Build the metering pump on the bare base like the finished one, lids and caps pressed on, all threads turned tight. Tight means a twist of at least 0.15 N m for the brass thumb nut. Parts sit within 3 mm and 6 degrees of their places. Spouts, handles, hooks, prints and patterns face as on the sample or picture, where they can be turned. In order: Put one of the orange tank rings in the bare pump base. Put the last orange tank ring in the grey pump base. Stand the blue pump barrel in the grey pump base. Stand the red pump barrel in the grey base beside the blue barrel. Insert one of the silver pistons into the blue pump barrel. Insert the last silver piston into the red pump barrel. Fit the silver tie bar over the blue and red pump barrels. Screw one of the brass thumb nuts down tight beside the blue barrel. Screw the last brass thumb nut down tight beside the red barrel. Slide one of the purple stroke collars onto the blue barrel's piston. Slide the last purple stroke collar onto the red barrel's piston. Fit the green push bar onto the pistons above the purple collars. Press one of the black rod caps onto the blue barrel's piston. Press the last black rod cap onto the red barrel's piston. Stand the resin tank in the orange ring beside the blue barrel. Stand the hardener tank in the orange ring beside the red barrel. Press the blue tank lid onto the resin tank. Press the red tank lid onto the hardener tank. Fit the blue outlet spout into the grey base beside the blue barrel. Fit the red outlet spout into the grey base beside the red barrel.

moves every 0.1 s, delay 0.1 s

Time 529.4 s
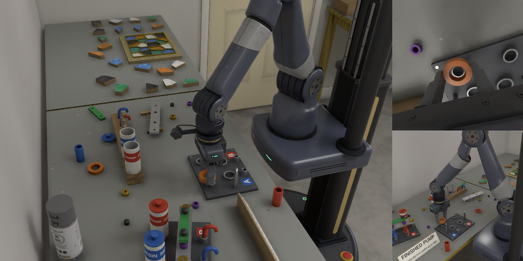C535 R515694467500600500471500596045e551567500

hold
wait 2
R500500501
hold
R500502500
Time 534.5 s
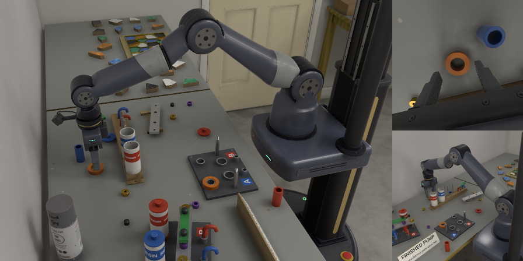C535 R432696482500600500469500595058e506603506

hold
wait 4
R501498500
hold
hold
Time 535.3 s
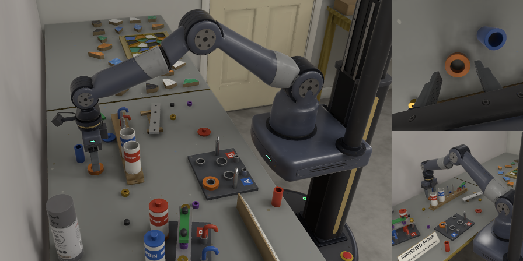C535 R432695482500600500469500595058e506603506

hold
R500506501
R499512501
R500514501
R500512500
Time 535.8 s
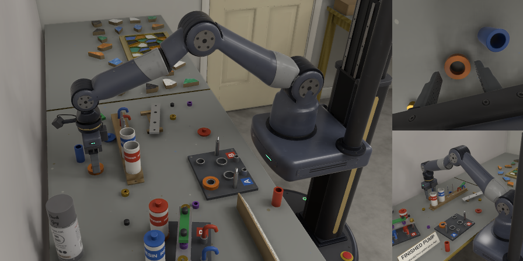C535 R432699482500600500469500595058e505605506

R501507500
hold
hold
R500499501500500500480
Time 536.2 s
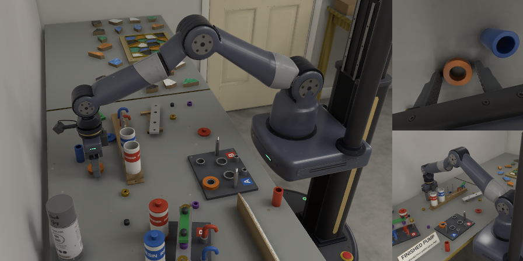C535 R432702482500600500469500595058e505606505

hold
hold
hold
hold
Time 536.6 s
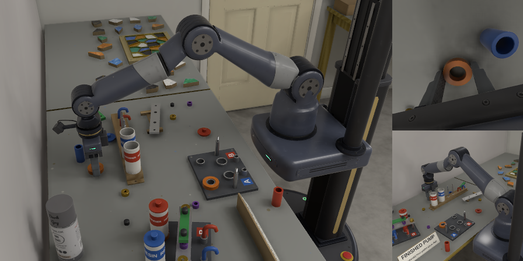C535 R432702482500600500469500595045e505606505

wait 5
R501492500
R502483500
R507470501
R514460502
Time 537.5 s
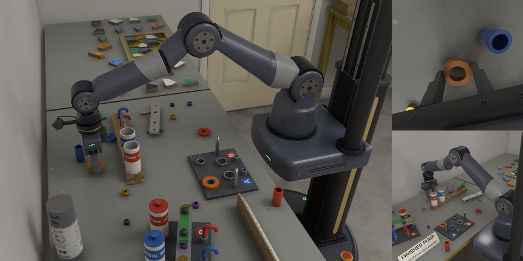C535 R433695482500600500469500595045e507602506

R521453502
R528452502
R535457503
R542465504
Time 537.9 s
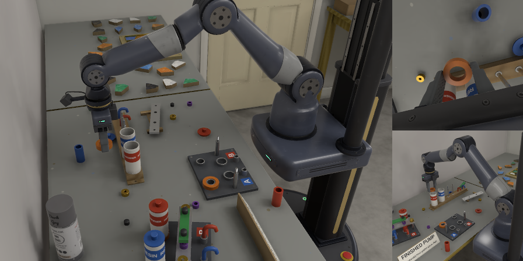C535 R445675483500600500469500595045e519585509

R548479504
R553492504
R556503504
R555510505
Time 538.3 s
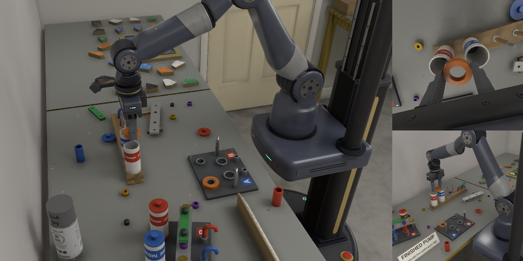C535 R467671485500600500469500595045e536571512

R553518505
R551524504
R549527504
R547526504
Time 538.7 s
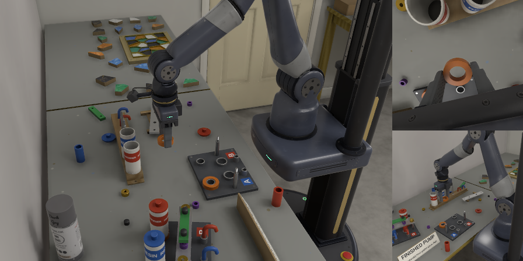C535 R489681487500600500469500595045e546566513

R548527504
R545526504
R534523503
R519518502
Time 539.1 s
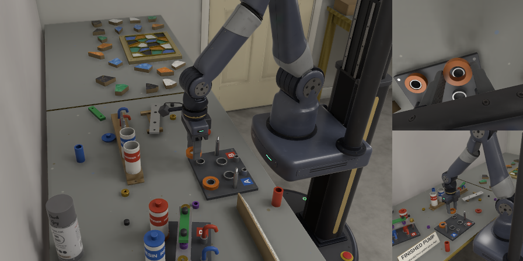C535 R507692489500600500469500595045e550564512

R508511501
hold
hold
R500499501
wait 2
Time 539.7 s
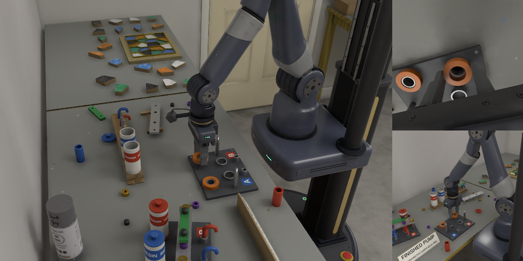C535 R509695490500600500469500595045e548565511

hold
R500500501
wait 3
R500501500
R500503500
R500504500
R500504501
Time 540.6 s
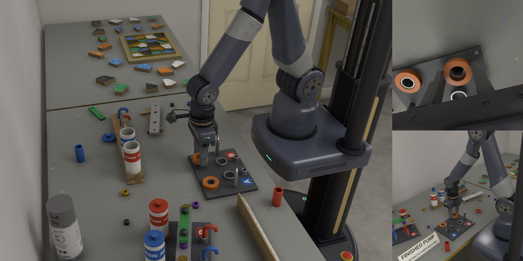C535 R509696489500600500469500595045e547566510

R501504501
R500499501
R500496500
hold
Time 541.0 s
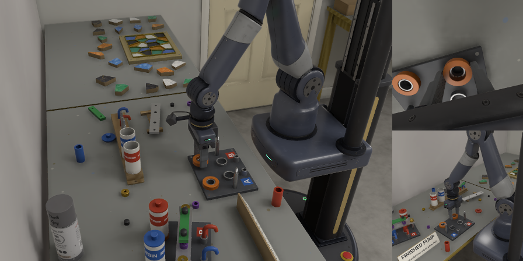C535 R509697489500600500469500595045e547566510

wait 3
R500500501
hold
R501501501
hold
hold
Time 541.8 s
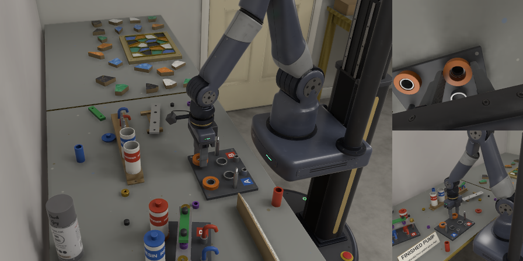C535 R509697489500600500469500595045e547566510

R500502500
R500503500
R500504500
R500504501
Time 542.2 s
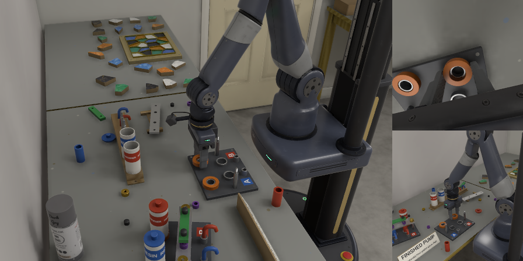C535 R509699489500600500469500595045e546566510

R500503501
R500502501
hold
hold
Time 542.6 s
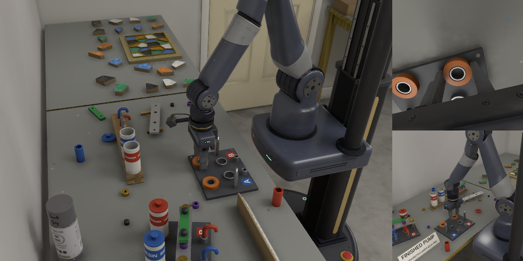C535 R509699489500600500469500595045e545567509

R500500500500500500510
hold
hold
R501500501
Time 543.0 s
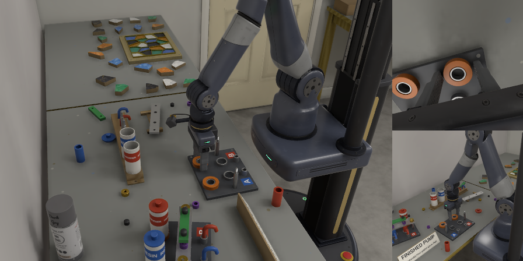C535 R509699489500600500469500595055e545567509

hold
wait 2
R500492501
R498484501
R489476501
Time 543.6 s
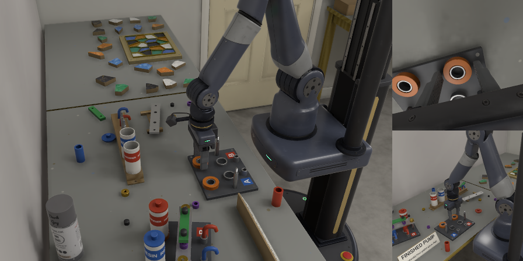C535 R509696490500600500469500595055e547566511

R478472501
R467473502
R459475503500500500484
R455477504
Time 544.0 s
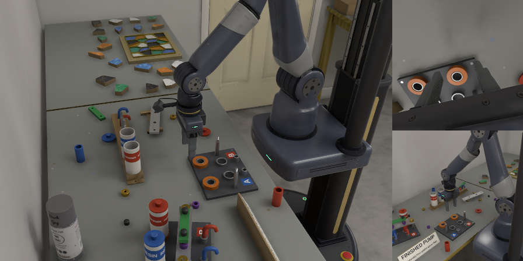C535 R493683490500600500469500595046e548565514

R455477504
R455478503
R454478503
R454481504
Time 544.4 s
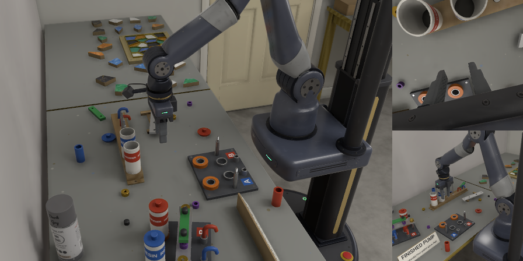C535 R475675491500600500469500595039e540568514

R454485504
R452491504
R451498503
R451505503
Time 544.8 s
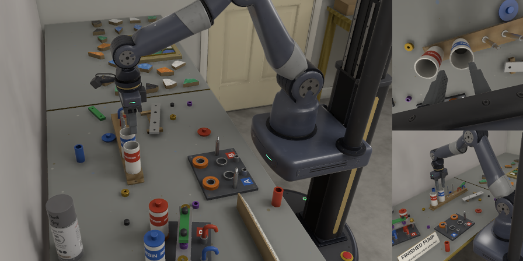C535 R454671492500600500469500595039e527577513

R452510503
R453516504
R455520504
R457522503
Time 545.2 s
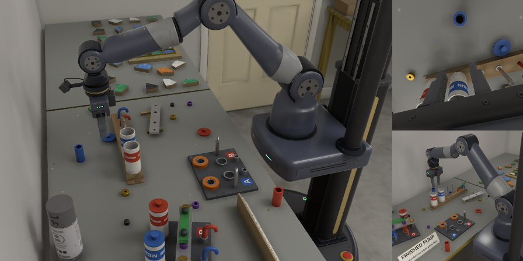C535 R434677493501600500469500595039e511593512

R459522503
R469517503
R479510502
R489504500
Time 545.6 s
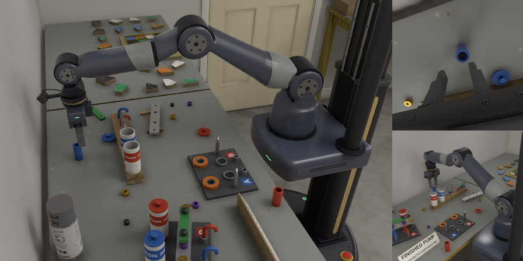C535 R419685493501600500469500595039e500612512

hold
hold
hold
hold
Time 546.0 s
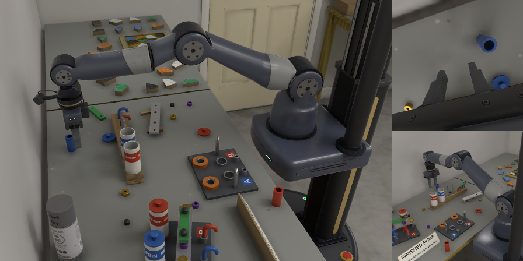C535 R418686493500600500469500595039e500613511

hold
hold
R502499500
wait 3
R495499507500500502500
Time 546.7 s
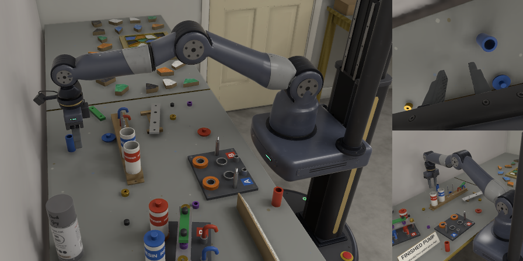C535 R419686493500600500469500595039e500613511

R490499514500500503500
R484499522499501504500
R479499527498500506500
R481499524498500506500
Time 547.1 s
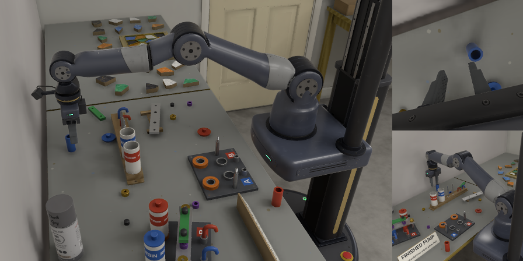C535 R411685501494600498469500595039e498616516

R487498517499500504500
R494499508
R499499504500500501500
hold
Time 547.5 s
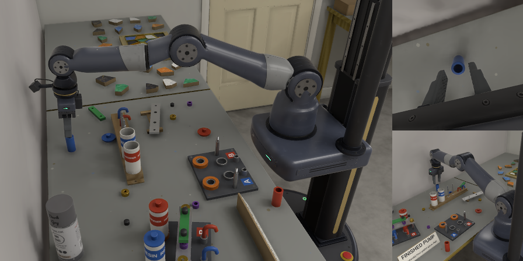C535 R408685506490599497469500595039e497618519

hold
R501505500
R501511500
R501515500
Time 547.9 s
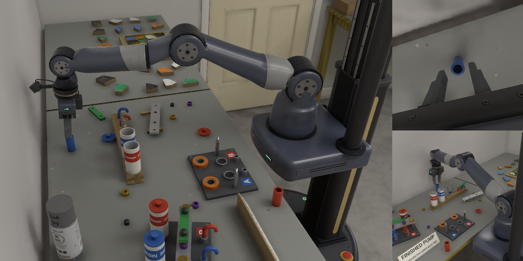C535 R408688506490599497469500595039e497618519

R500516500
R500515500
R501512500
R501506500
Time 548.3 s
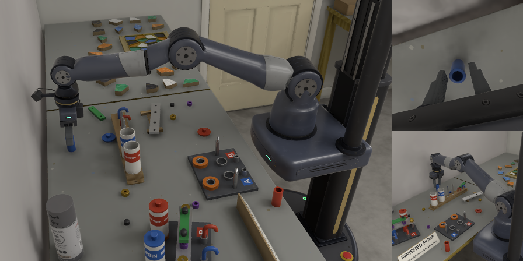C535 R408694506490599497469500595039e496621518

hold
hold
R501499501500500500480
hold
hold
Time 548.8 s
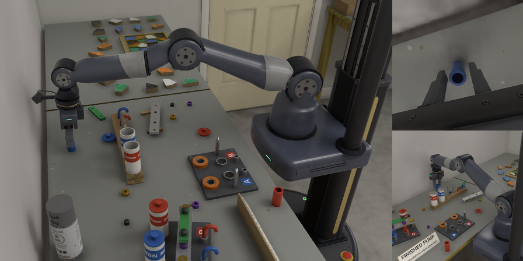C535 R408695506490599497469500595028e496621518

hold
hold
hold
R501499500500500500493
R501499500500500500504
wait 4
R502490500
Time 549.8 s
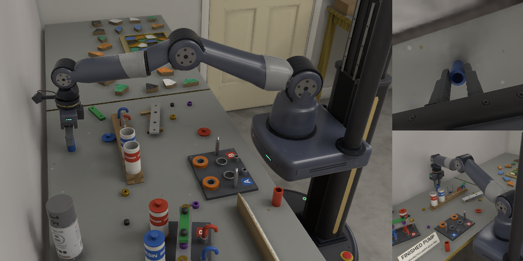C535 R408695506490599497469500595025e496621518

R506480499
R518473496500503500500
R530472492500506500500
R538469490500507500500
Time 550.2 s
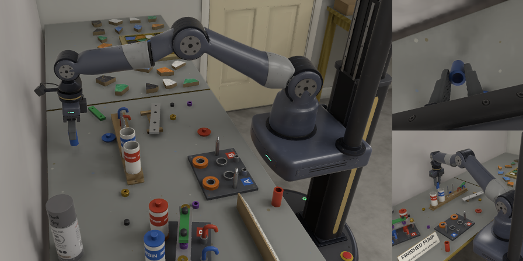C535 R415685504490599498474499596025e502606518

R540469490500508500500
R541469489500508500500
R542469489500508499500
R543471489500508499500
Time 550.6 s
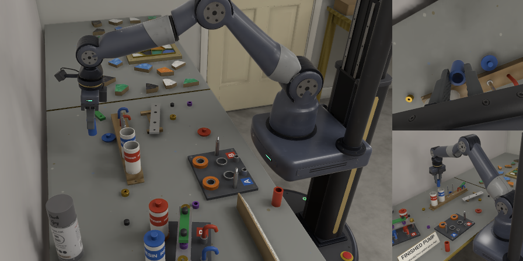C535 R432672499489599499485499599025e517586516

R544473489500508499500
R547480488500509500500
R549488487500509500500
R550495486499508499500
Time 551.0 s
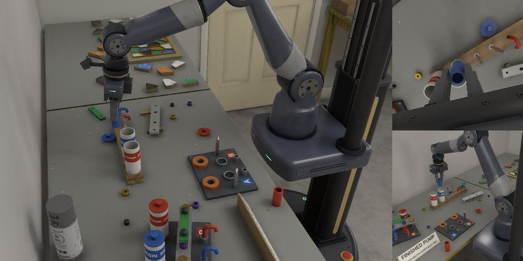C535 R455663494489599501500499600025e534572516

R550501487499508499500
R550507487500509499500
R550511487500509500500
R549514488500509500500
